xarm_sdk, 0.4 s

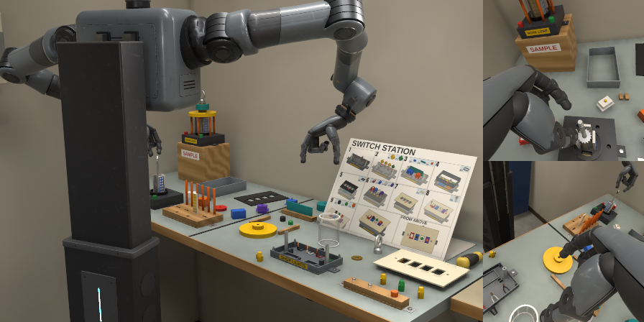R 352 -394 243, -31 -5 -95, 0 100 -5, 53, tips 17 -1 124, 28 94 125, 6 44 75, -13 40 66. L 490 269 188, -6 -36 -93, -99 -9 9, 15, tips 16 -25 123, 25 -68 125, 6 -44 75, -13 -40 67. Base. Camera -1152 -834 581, 89 41 -21, 42 -91 -1
right.set_servo_cartesian([352.5, -393.7, 243.2, -176.8, -18.3, 178.9])
right.set_gripper_position(474)
right.move_thumb(16.9, -1.1, 123.7)
right.move_index(27.9, 93.8, 125.2)
right.move_middle(5.6, 43.9, 75.0)
right.move_ring(-13.1, 40.3, 66.4)
left.set_servo_cartesian([490.2, 268.8, 187.9, 174.3, -20.6, -82.9])
left.set_gripper_position(130)
left.move_thumb(16.3, -24.8, 123.5)
left.move_index(25.4, -68.3, 124.9)
left.move_middle(5.6, -43.6, 74.6)
left.move_ring(-13.1, -40.2, 66.6)
base.move(0.0, 0.0, 0.0)

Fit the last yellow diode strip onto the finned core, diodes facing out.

right.set_servo_cartesian([352.9, -393.8, 242.8, -176.8, -18.3, 178.9])
right.move_thumb(17.0, -1.3, 123.7)
right.move_index(27.7, 94.1, 125.2)
right.move_middle(5.6, 44.0, 75.0)
right.move_ring(-13.2, 40.3, 66.5)
left.set_servo_cartesian([480.8, 216.6, 207.7, 173.9, -21.4, -66.5])
left.set_gripper_position(132)
left.move_thumb(16.5, -24.9, 123.5)
left.move_index(25.4, -68.4, 124.8)
left.move_middle(5.6, -43.4, 74.6)
left.move_ring(-13.3, -40.4, 66.1)
